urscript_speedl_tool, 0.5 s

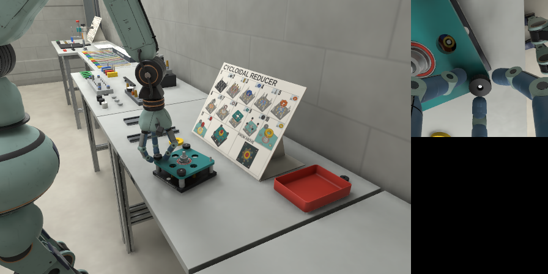R -145 436 818, 0 100 0, -97 0 23, 34, tips 0 -25 146, 22 12 146, -22 13 146. Base. Camera 1305, 0 42 91, 100 0 0

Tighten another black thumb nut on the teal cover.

speedl(in_tool([0.004, 0.002, -0.003, 0.00, 0.00, 0.23]), a=5)
rq_move(209)
set_thumb([0.000, 0.010, 0.000])
set_index([-0.008, -0.004, 0.000])
set_middle([0.006, -0.004, 0.000])
set_base([0.000, 0.000, 0.000])
